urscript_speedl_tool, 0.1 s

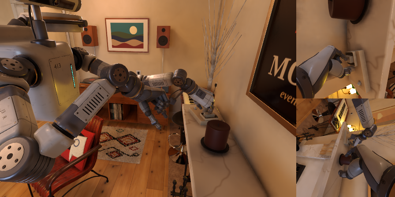R 49 271 460, 54 81 -22, 40 -1 92, 36, tips 15 11 124, 15 82 125, 6 44 74, -10 40 66, -21 39 59. L 281 344 687, 39 74 55, -74 -11 67, 17, tips 15 -24 125, 15 -69 126, 7 -44 74, -10 -40 66, -21 -39 60. Camera 408, 0 39 92, 100 -1 0

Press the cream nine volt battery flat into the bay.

speedl(in_tool([0.000, 0.000, 0.000, 0.00, 0.00, 0.00]), a=5) # right
rq_move(159) # right
set_thumb([0.000, 0.000, 0.000]) # right
set_index([0.000, 0.000, 0.000]) # right
set_middle([0.000, 0.000, 0.000]) # right
set_ring([0.000, 0.000, 0.000]) # right
set_little([0.000, 0.000, 0.000]) # right
speedl(in_tool([0.024, -0.009, 0.032, 0.00, 0.00, 0.00]), a=5) # left
rq_move(210) # left
set_thumb([0.000, 0.000, 0.000]) # left
set_index([0.000, 0.000, 0.000]) # left
set_middle([0.000, 0.000, 0.000]) # left
set_ring([0.000, 0.000, 0.000]) # left
set_little([0.000, 0.000, 0.000]) # left
